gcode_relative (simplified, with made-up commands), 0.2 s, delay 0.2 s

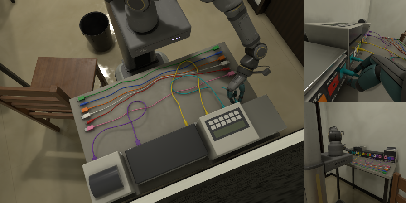R 530 237 44, 66 -2 -75, -4 -100 0, 6, tips 12 27 104, 13 53 105, 5 37 59. Base. Camera 732 -175 974, -34 9 -94, 37 93 -5

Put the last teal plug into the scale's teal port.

G91 G1 X-0.3 Y0.0 Z0.2 A0.0 B0.0 C0.0 S10.3
M100 (middle) 0.1 0.1 1.1
